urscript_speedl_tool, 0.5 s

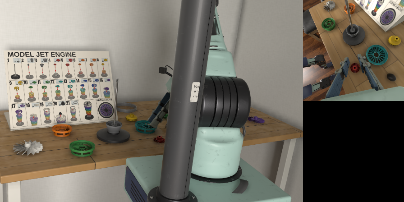R 56 458 1249, -49 87 -8, -18 -1 98, 34. Base. Camera 1300, 3 30 95, 100 -10 0

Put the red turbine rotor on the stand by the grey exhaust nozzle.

speedl(in_tool([-0.043, -0.012, -0.011, -0.03, 0.00, 0.05]), a=5)
rq_move(192)
set_base([0.000, 0.000, 0.000])
